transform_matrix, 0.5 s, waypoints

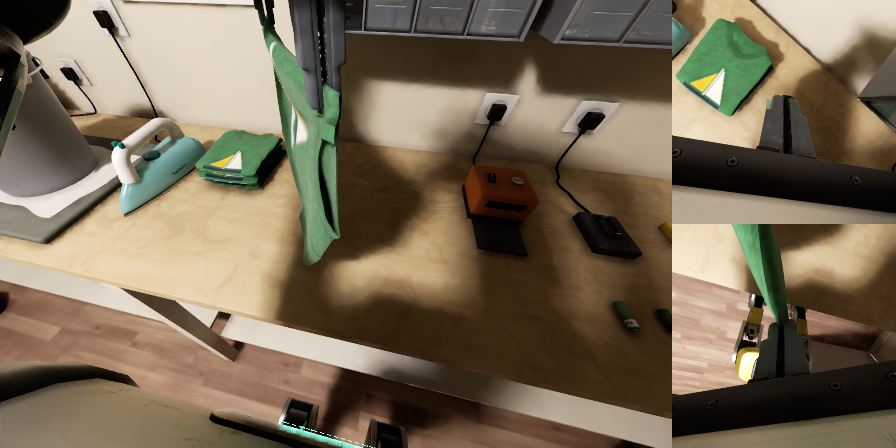R 317 70 356, 2 -4 -100, 49 -87 4, 4. L 644 258 354, 45 18 -88, 45 -89 4, 4. Base. Head 12 49. Camera 116 16 428, 64 14 -76, 21 -98 0
right matrix: 0.874 0.486 0.017 0.317 0.486 -0.873 -0.037 0.070 -0.003 0.041 -0.999 0.356; gripper: 0.004
left matrix: 0.775 0.447 0.446 0.644 0.410 -0.893 0.183 0.258 0.480 0.041 -0.876 0.354; gripper: 0.004
base: 0.000 0.000 0.000
head: 0.209 0.856

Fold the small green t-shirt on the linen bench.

right matrix: 0.784 0.616 0.080 0.353 0.621 -0.777 -0.105 0.019 -0.002 0.132 -0.991 0.357; gripper: 0.001
left matrix: 0.679 0.583 0.446 0.647 0.566 -0.803 0.186 0.256 0.467 0.126 -0.875 0.355; gripper: 0.003
head: 0.209 0.857
